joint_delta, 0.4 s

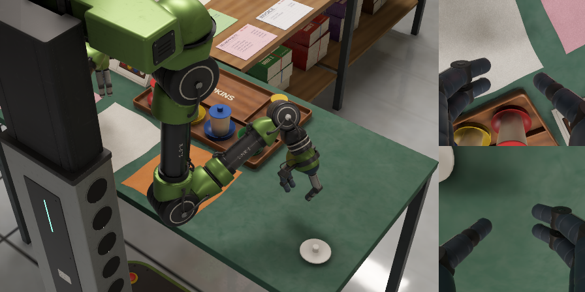R joints 21 -13 131 -38 -101 -122, 332 -388 879, 0 1 -100, 4 100 1, 41, tips 0 -30 146, 12 29 147, -12 29 147. L joints 13 -23 143 -25 -88 -145, 322 325 903, 0 0 -100, 58 81 0, 44, tips 0 31 146, 12 -30 147, -12 -30 147. Torso joints 606. Base. Camera -771 -979 2168, 58 45 -67, 61 -79 -1

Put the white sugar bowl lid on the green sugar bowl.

R690507451497532529499t500500500i500500500m500500500 L499500500499500500501t500500500i500500500m500500500 B500500500
